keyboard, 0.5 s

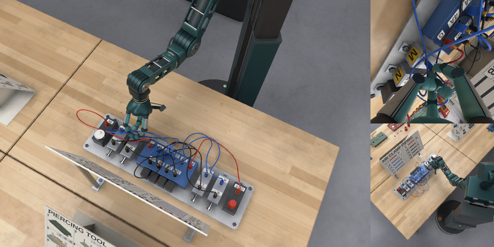R -168 1148 516, -19 73 -65, -20 -68 -70, 17, tips 0 30 107, 9 5 152, -9 5 153. Base. Camera 1233, 2 90 44, 100 -2 0

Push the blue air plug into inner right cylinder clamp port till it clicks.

> z10 index 20 11 6 middle -21 11 6
